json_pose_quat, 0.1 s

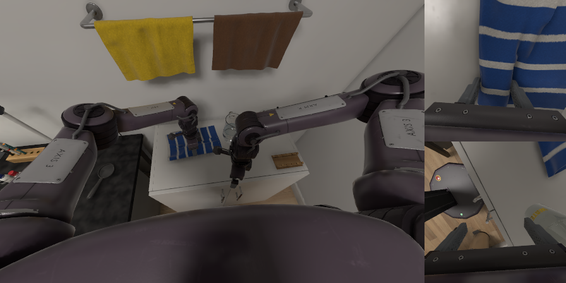R 328 -131 458, 0 1 -100, 94 -34 -1, 110. L 512 47 372, -8 0 -100, 99 12 -8, 57. Base. Camera 126 -9 1040, 53 -6 -84, -11 -99 0
{"right": {"position": [0.328, -0.131, 0.458], "rotation": [0.004, -0.819, -0.574, 0.000], "gripper": 0.110}, "left": {"position": [0.512, 0.047, 0.372], "rotation": [0.027, -0.663, -0.747, 0.026], "gripper": 0.057}, "base": [0.000, 0.000, 0.000]}

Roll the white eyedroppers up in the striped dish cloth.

{"right": {"position": [0.328, -0.130, 0.458]}, "left": {"rotation": [0.017, -0.664, -0.748, 0.019], "gripper": 0.065}}
